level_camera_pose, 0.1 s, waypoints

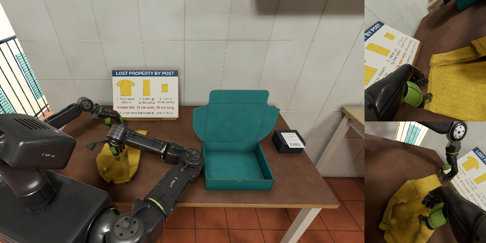R -313 690 660, 0 100 -2, -50 2 87, 28, tips 15 26 124, 21 68 125, 4 68 125, -13 69 122, -28 71 109. L -386 718 907, 5 100 2, -86 6 -50, 28, tips 15 -26 124, 21 -68 125, 4 -68 126, -13 -69 122, -28 -71 109. Base. Camera 1572, 0 60 80, 100 1 0
R422672415500600498450502587028t500500500i500500500m500500500r500500500l500500500 L404680477505600502414506450028t500500500i500500500m500500500r500500500l500500500 B500500500

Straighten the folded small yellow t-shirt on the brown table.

R416676418500600498448501585028m500500499r500501500 L400680478506600502407506464028
